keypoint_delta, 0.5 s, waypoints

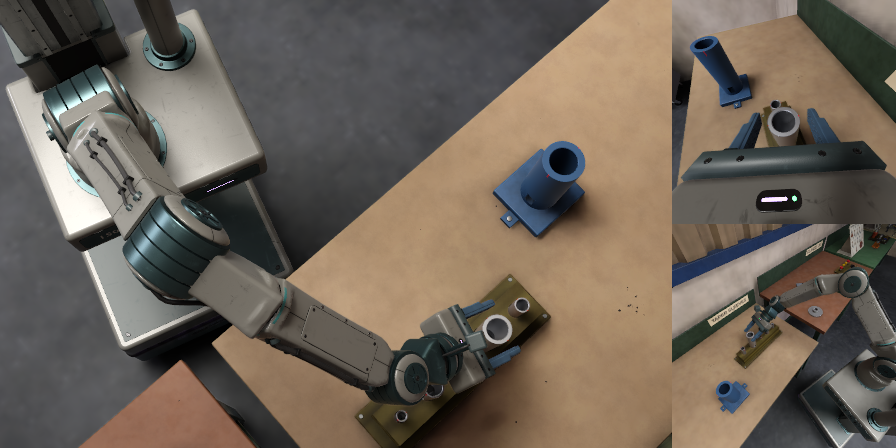R 255 1296 184, 73 57 37, 45 0 -89, 67. Camera 1478, 1 97 26, 100 -1 0

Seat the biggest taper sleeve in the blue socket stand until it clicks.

R500503500500499501500499501
